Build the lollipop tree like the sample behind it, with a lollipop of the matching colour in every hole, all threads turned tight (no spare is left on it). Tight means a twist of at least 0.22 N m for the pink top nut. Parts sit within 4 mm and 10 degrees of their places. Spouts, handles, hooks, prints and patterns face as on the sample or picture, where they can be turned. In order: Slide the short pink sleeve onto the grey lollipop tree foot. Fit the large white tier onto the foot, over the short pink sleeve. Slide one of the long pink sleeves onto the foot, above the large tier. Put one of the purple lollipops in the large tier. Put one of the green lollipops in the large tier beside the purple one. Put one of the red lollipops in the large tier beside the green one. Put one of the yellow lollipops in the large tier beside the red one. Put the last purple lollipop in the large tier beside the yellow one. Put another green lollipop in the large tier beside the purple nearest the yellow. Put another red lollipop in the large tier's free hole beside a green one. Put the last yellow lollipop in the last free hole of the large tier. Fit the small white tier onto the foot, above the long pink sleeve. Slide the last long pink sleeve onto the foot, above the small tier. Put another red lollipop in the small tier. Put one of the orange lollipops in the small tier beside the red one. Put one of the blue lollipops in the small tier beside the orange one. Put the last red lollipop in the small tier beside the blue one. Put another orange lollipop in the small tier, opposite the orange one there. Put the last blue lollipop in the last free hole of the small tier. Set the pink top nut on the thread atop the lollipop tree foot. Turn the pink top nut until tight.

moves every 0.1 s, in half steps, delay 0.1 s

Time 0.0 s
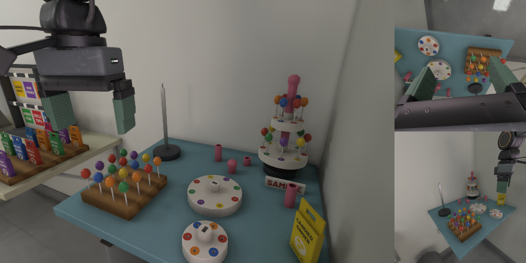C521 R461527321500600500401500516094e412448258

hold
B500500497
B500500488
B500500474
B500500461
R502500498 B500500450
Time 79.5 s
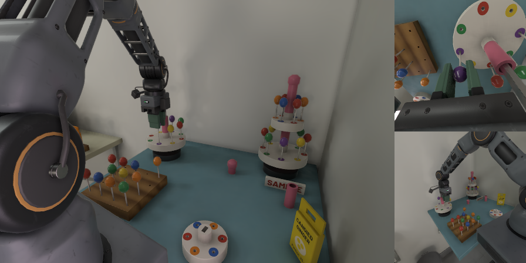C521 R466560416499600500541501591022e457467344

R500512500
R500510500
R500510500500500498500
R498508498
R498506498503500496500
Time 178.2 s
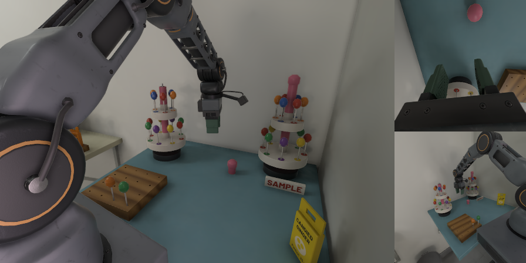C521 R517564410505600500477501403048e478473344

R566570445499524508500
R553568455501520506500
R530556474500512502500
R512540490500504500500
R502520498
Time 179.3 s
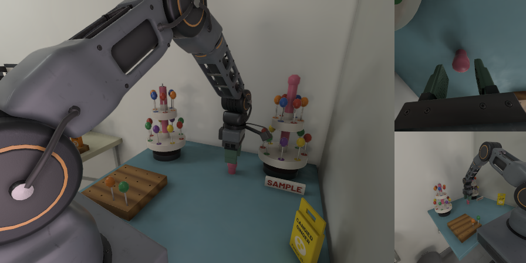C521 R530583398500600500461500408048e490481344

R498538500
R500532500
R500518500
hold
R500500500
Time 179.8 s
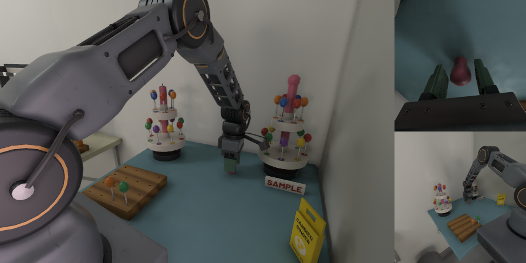C521 R530591398500600500461500408048e491485346

R500500500500500500474
hold
hold
hold
hold
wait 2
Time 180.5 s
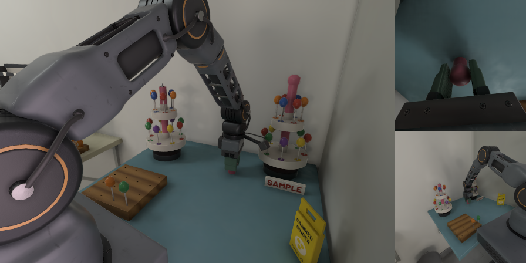C521 R530591398500600500461500408032e491485346

hold
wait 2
R498482502500498500500
R489462507500492500500
R469440516500474500500
R450426525500458500500
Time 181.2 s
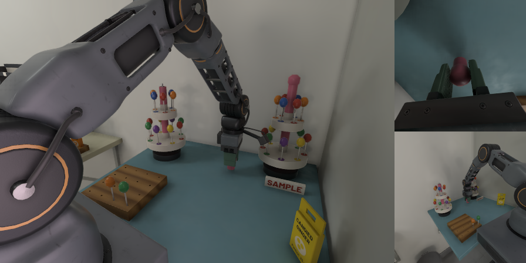C521 R528585399500600500465500406031e490483346

R435414533500446500500
R429408534500442500500
R429404532498442502500
R431400529498446502500
R436394527500448500500
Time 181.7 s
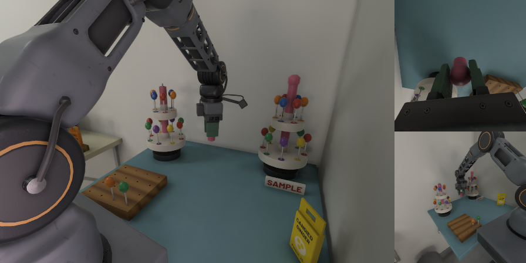C521 R510561407500600499516499401031e478471342

R438390528500450500500
R435394529500452502500
R432400535500452502500
R427404542500452500500
R425408548500450500500
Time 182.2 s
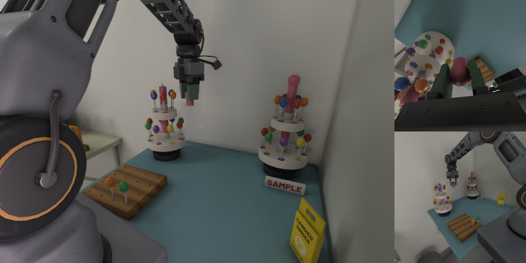C521 R493532416500600500559500419031e467464338

R424416554500450500500
R423426556500452502500
R432442549500458502500
R446462539500468500500
R468486526500480500500
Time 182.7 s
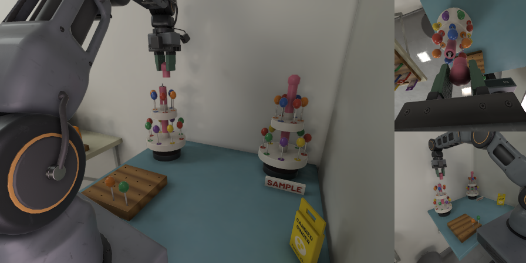C521 R473512429500600499587500451031e460468345

R484504514500490500500
hold
R500502500
hold
hold
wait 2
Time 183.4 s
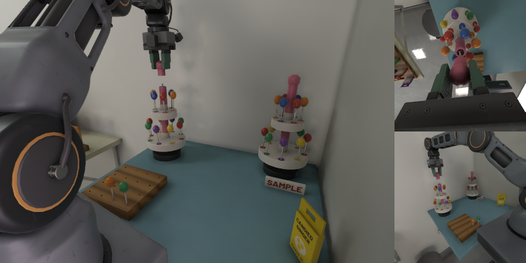C521 R470512432500600499590500457031e459472349

R502500500
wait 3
R500504498
R500508498
R500508500
R498510500
R498512498
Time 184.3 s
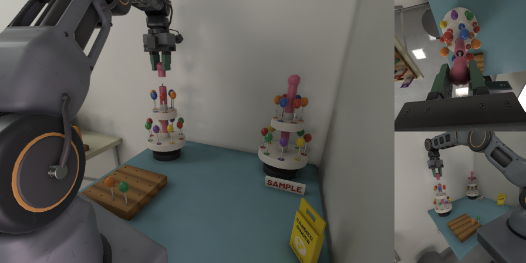C521 R470514432500600499590500457031e459471348

R500510498
R500510500
R500510500
R500510500
R500510500
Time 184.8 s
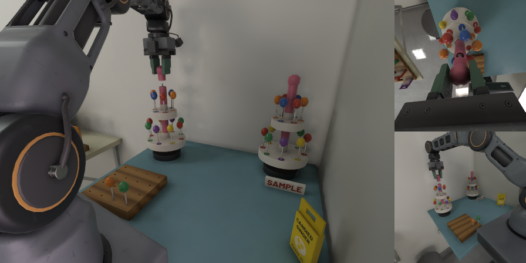C521 R469517432500600499590500457031e458471348

R500512500
R500512500
R500510500
R502510500
R500510500
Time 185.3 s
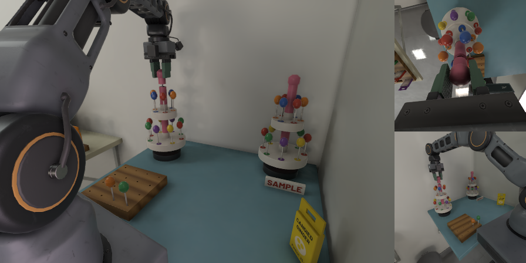C521 R469520432500600499590500457031e458471348

R500510500
R500500500
hold
hold
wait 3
R502500500500508500500
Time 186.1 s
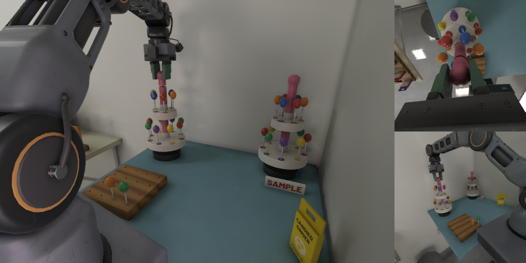C521 R470521432500600499590500457031e458471348

R502500500500518500500
R502500500500524500500
R502500500500526500500
R502502500500540500500
R502502500500558500500
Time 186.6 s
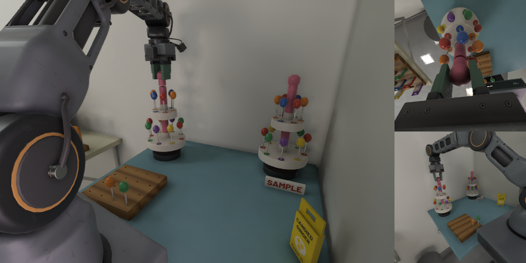C521 R469521432500600499580500440031e459471348

R502502500500578500500
R502502500500594500500
R502502498500602500500
R502502498500604500500
R502502498500604500500
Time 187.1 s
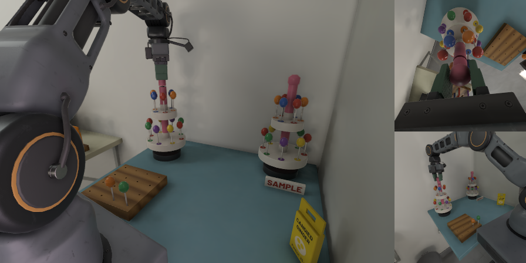C521 R469521432500600499513500401031e459471348

R502502498500604500500
R502502498500604500500
R502502498500606500500
R502502498500606500500
R502502498500604500500
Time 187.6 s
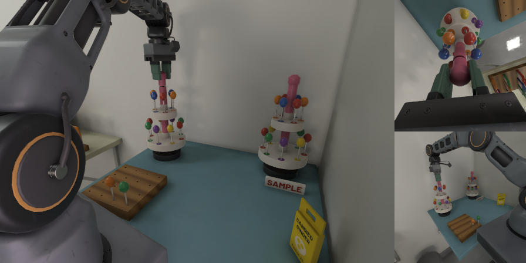C521 R469521432500600500425499434031e459471348

R503502496500604500500
R503502496500604500500
R501502496500604500500
R500502498498604500500
R500502498498604500500
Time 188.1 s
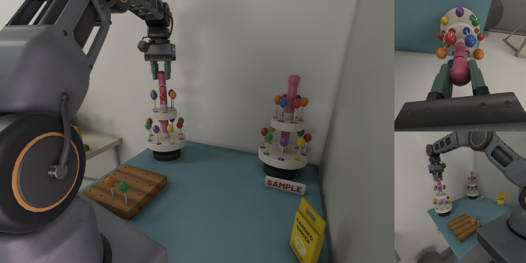C521 R470521432500600500403500524031e459471348

R501502496500604500500
R501502496500604500500
R500502498498604500500
R500502498498604500500
R500502498500604500500
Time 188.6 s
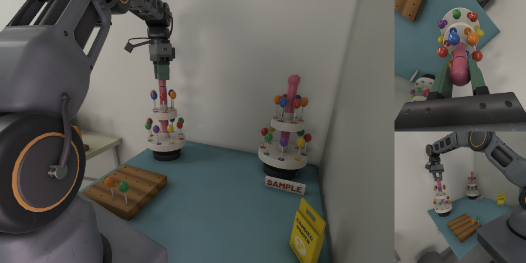C521 R470521432500600500465500594031e459471348

R500502498500604500500
R500502498500604500500
R500502498500604500500
R500502498500604500500
R500502500500604500500
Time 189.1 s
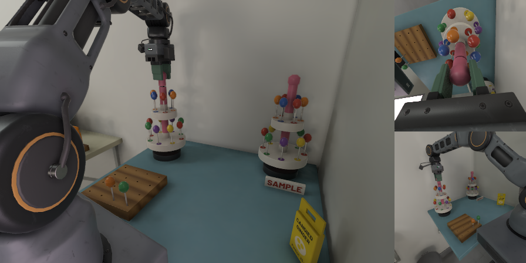C521 R470521432500600500558500582031e459471348

R500502500500602500500
R500502500500588500500
R500502500500568500500
R500502500500538500500
hold
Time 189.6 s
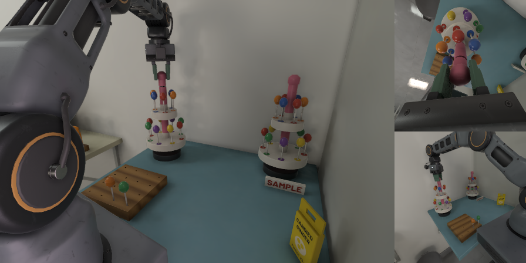C521 R470521432500600499598500517031e459471348

hold
R500502500500472500510
R500502500500442500509
R500502500500416500500
R500502500500400500500
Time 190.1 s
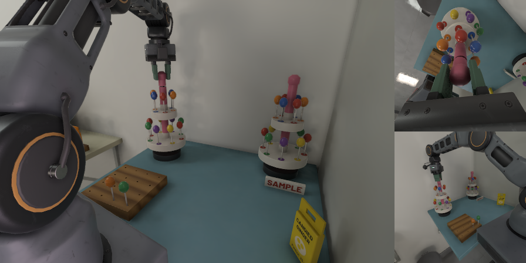C521 R470521432500600499591500541033e459471348

R500500500500392500500
R500500500500390500500
R500500500500392500500
R500500500500392502500
R500498500500392502500
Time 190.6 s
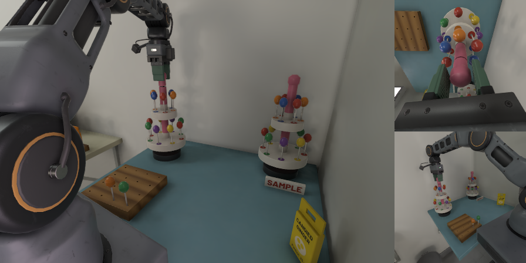C521 R470522432500600499514500599040e458471348

R500500500500392500500
R500500500500392500500
R500500500500392500500
R502500500500392500500
R500500500500392500500
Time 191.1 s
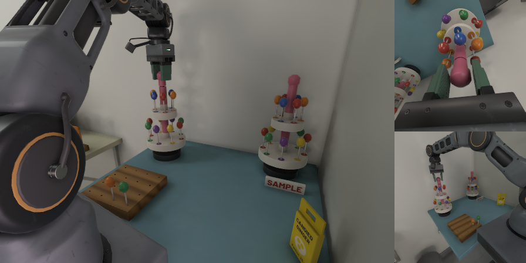C521 R470522432500600499424500565040e459471348

R500500500500392500500
R500500500500392500500
R500500500500392500500
R500500500500392500500
R500500500500392500500
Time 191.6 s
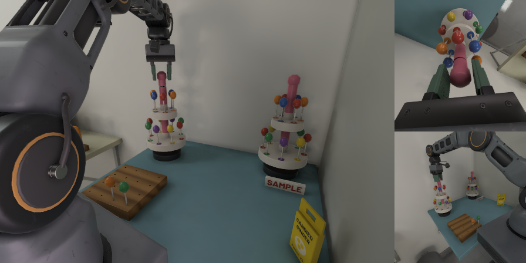C521 R470522432500600499405500470040e459471348

R500500498500392500500
R500500498500390500500
R500498500500390500500
R500500500500392500500
R500500500500392500500
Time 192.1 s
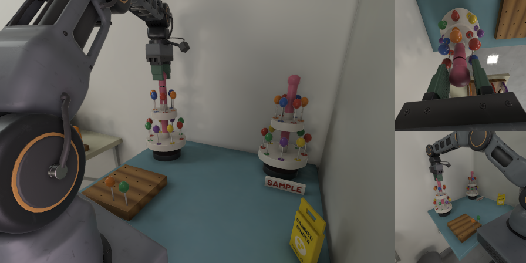C521 R470521432500600499476499403040e459471348

R500500500500392500500
R500500500500392500500
R500500500500392500500
R500500500500394500480
R502500500500410500500
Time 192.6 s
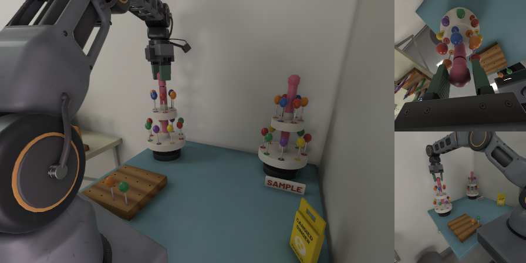C521 R470522432500600499569499428040e459471348

R502500500500430500500
R500500500500462500500
R500500500500488500500
R500500498500498500500
hold
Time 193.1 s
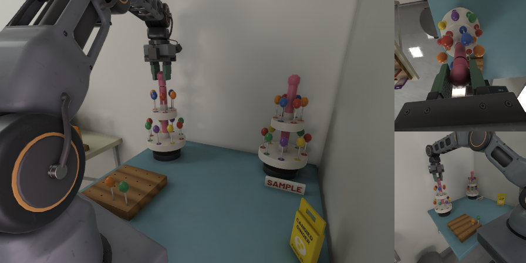C521 R470522432500600499593500463031e459471348

hold
hold
R500500498500528500500
R500500498500558500500
R500500498500584500500
R500500498500600500500
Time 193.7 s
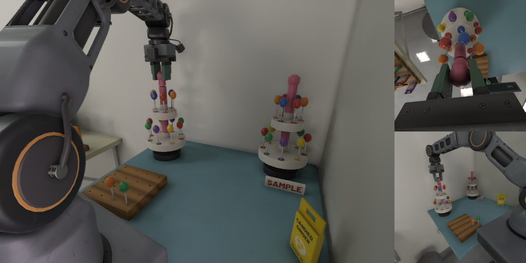C521 R470522432500600499584500445031e458471348

R502500498500608500500
R502500498500610500500
R502500498500610500500
R502500498500610500500
R500500498500612500500
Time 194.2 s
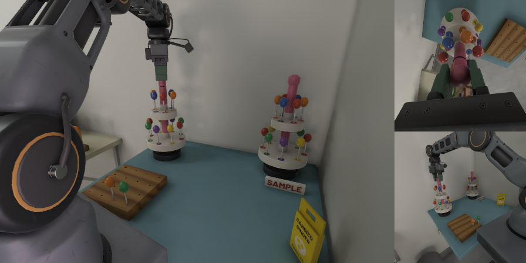C521 R470522432500600499503499400031e459471348

R500500498500612500500
R500500498500610500500
R502500498500610500500
R502500498500610500500
R500500498500610500500
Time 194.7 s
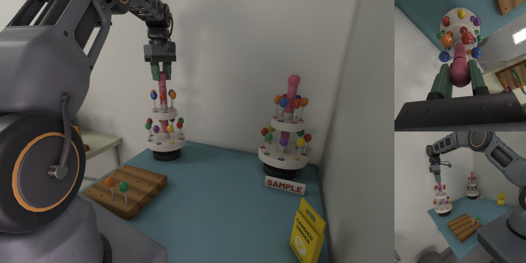C521 R470522432500600499416499445031e459471348

R500500498500610500500
R500500498500612500500
R500500498500612500500
R500500498500610500500
R500500498500610500500
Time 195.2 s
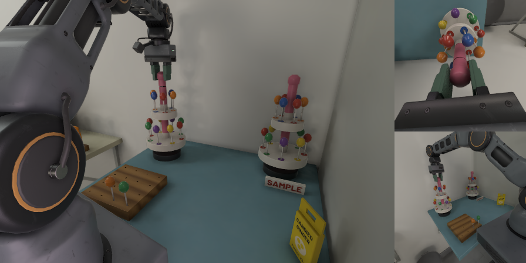C521 R470522432499600500409500542031e459471348

R500500498500610500500
R500500498500610500500
R500500498500610500500
R500500498500610500500
R500500498500610500500
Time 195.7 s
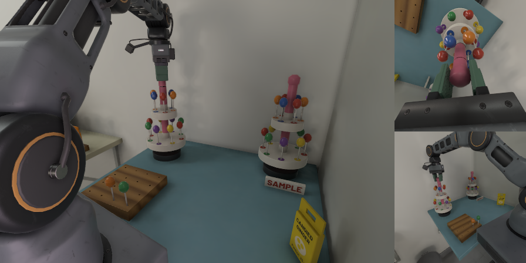C521 R470522432500600500487500599031e459471348

R500500498500610500500
R500500498500610500500
R500500498500610500500
R500500498500608500500
R500500498500592500500
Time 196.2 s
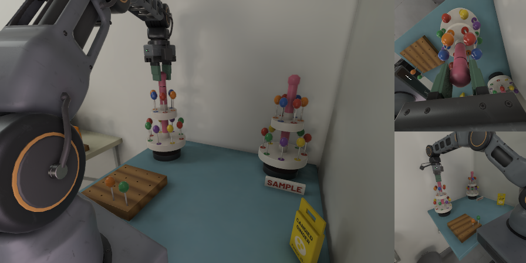C521 R470522432500600500578500563031e459471348

R500500498500570500500
R500500498500540500500
hold
hold
hold
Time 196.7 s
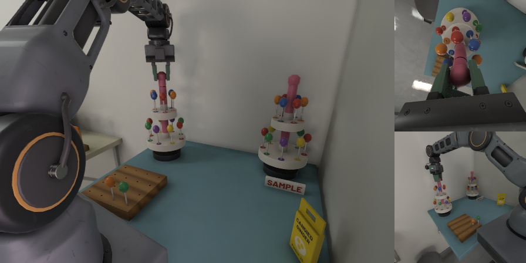C521 R470522432500600500599500515031e458471348

R500500498500474500510
R500500498500444500500
R500500498500418500500
R500500500500400500500
R500500502500394500500
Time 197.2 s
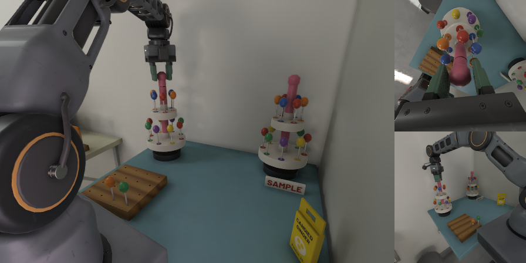C521 R470522432500600500587500549041e458470348

R500500500500392500500
R500500500500392500500
R500500500500392500500
R500500500500392500500
R500500500500392500500
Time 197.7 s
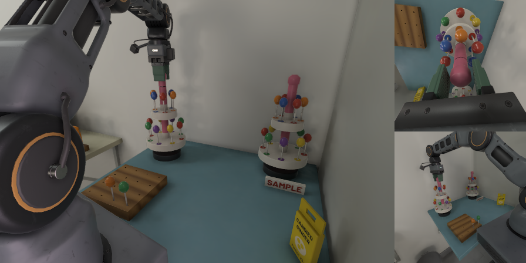C521 R470522432500600500505500600041e459470348

R502500500500392500500
R502500500498392500500
R500500500500392500500
R500500500500392500500
R500498498500392500500
